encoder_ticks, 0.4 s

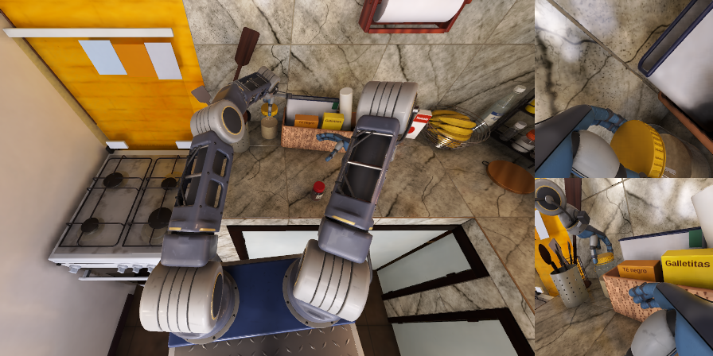R joints 27 56 -18 97 -93 -83 101, 685 -282 137, -3 88 -47, 100 3 -1, 81, tips 12 -22 97, 18 100 98, 4 100 99, -10 101 96. L joints -8 69 34 43 125 -42 -143, 930 -104 159, 1 0 -100, -99 12 -1, 66, tips 12 1 105, 20 -78 105, 5 -79 105, -9 -36 47. Torso joints 681. Camera 136 -9 741, 58 -6 -81, -11 -99 0
2360,2687,1847,3151,993,1105,3200,81,12,-22,97,18,100,98,4,100,99,-10,101,96,1959,2829,2433,2541,3470,1574,416,66,12,1,105,20,-78,105,5,-79,105,-9,-36,47,681

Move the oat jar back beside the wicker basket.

2360,2687,1847,3150,993,1105,3200,81,12,-22,97,18,101,97,4,100,99,-10,101,95,1959,2829,2433,2542,3469,1574,416,81,12,10,103,20,-89,104,5,-91,105,-9,-35,50,681
